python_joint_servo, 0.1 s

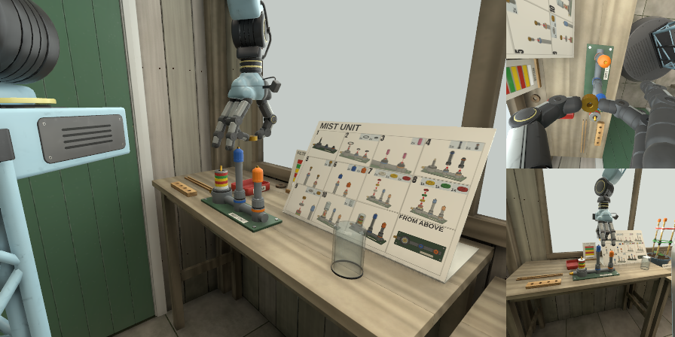R joints 66 29 44 126 -33 38 -143, 507 -243 222, 0 0 -100, -82 57 0, 25, tips 0 -26 158, 30 94 176, 0 22 160, -30 98 176. Torso joints 544. Camera -216 -461 312, 93 28 -23, 28 -96 -1
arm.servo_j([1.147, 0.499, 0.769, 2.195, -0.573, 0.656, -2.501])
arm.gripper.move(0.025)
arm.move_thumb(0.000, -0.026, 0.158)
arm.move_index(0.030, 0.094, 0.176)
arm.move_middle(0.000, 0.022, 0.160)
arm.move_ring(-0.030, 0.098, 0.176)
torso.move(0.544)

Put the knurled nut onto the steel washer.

arm.servo_j([1.082, 0.541, 0.840, 2.186, -0.643, 0.686, -2.642])
arm.gripper.move(0.010)
arm.move_thumb(0.000, -0.022, 0.156)
arm.move_middle(0.000, 0.014, 0.157)
